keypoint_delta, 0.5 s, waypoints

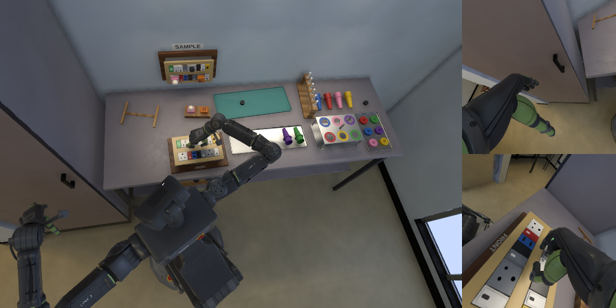R -34 1303 645, 1 100 -2, -96 0 -26, 18, tips 17 24 107, 17 70 108, 6 43 74, -10 40 66, -22 39 60. L -549 1071 203, 0 100 0, 63 0 -78, 96, tips 15 12 123, 21 -106 124, 4 -106 125, -13 -107 122, -28 -104 102. Base. Camera 1377, 10 90 42, 99 -11 0

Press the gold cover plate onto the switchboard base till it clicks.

R500506501497501496504501502t500500500i501500500m500500500r500500500l500500500 L499500500 B500499500
